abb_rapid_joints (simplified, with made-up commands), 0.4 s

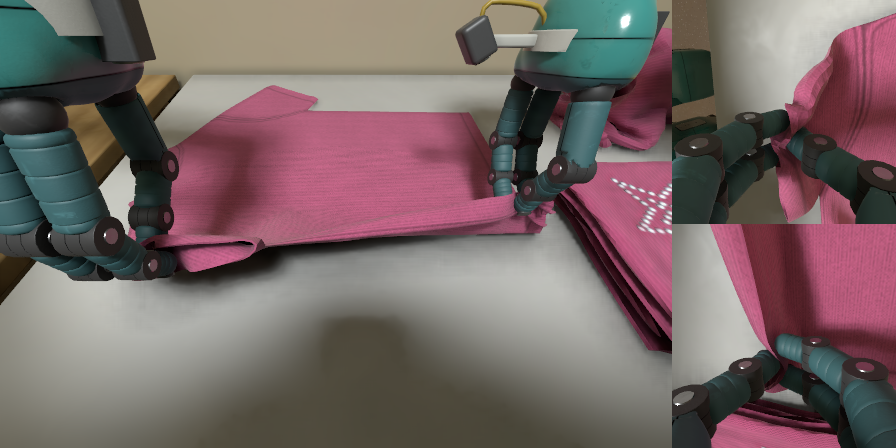R joints 93 56 -97 104 104 -72 62, 378 -169 53, -27 0 -96, 96 -1 -27, 0, tips 0 -11 146, 12 2 147, -12 2 146. L joints 96 55 -94 124 -80 71 84, 287 119 86, -25 0 -97, 97 0 -25, 0, tips 0 9 145, 12 -3 147, -12 -3 147. Torso joints 477. Base. Head 0 49. Camera 186 0 227, 66 0 -75, 0 -100 0
T_ROB_R: MoveAbsJ [92.9,56.2,-97.0,104.3,104.3,-71.6,62.0], v10, fine, tool0;
T_ROB_R: g_MoveTo 0.0;
T_ROB_R: Set_thumb [0.0,-10.7,145.6];
T_ROB_R: Set_index [11.5,2.2,147.0];
T_ROB_R: Set_middle [-11.5,1.7,146.5];
T_ROB_L: MoveAbsJ [95.7,55.1,-93.8,124.4,-80.2,70.7,84.1], v10, fine, tool0;
T_ROB_L: g_MoveTo 0.0;
T_ROB_L: Set_thumb [0.0,8.6,144.7];
T_ROB_L: Set_index [11.5,-3.5,146.5];
T_ROB_L: Set_middle [-11.5,-2.7,146.7];
Set_torso [476.8];
Set_base [0.0,0.0,0.0];
Set_head [-0.1,48.7];

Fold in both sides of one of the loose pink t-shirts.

T_ROB_R: MoveAbsJ [92.7,56.1,-96.9,103.4,104.5,-71.8,61.3], v10, fine, tool0;
T_ROB_R: g_MoveTo 0.5;
T_ROB_R: Set_thumb [0.0,19.8,126.6];
T_ROB_R: Set_index [11.5,-22.6,131.9];
T_ROB_R: Set_middle [-11.5,-21.7,132.6];
T_ROB_L: MoveAbsJ [96.9,55.4,-92.4,121.4,-77.3,72.6,80.8], v60, fine, tool0;
T_ROB_L: g_MoveTo 0.2;
T_ROB_L: Set_thumb [0.0,-20.0,126.8];
T_ROB_L: Set_index [11.5,19.2,132.7];
T_ROB_L: Set_middle [-11.5,20.3,132.5];
Set_head [0.1,48.6];
